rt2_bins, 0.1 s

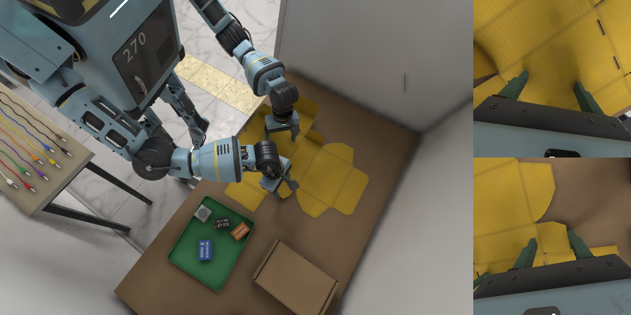R 608 -134 37, 35 1 -94, -12 -99 -5, 61. L 530 38 17, 16 -21 -96, -79 -61 0, 90. Base. Camera 608 -405 876, -21 33 -92, 89 46 -4

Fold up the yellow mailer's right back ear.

0 127 124 120 128 128 128 115 128 128 128 128 128 128 46 128 128 128
